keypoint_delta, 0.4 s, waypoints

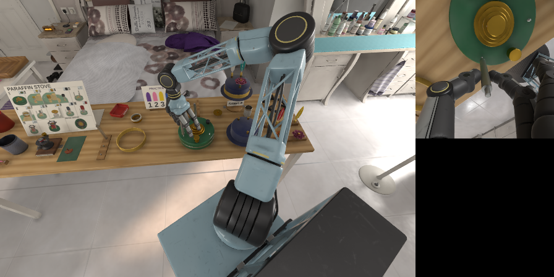R -142 702 645, 6 100 -5, 79 -8 -60, 9, tips 0 -17 175, 30 95 176, 0 15 178, -30 94 176. Base. Camera 871, 0 79 61, 100 0 0

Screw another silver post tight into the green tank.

R499502500507499494493500505t500520491i500500500m500469484r500500500
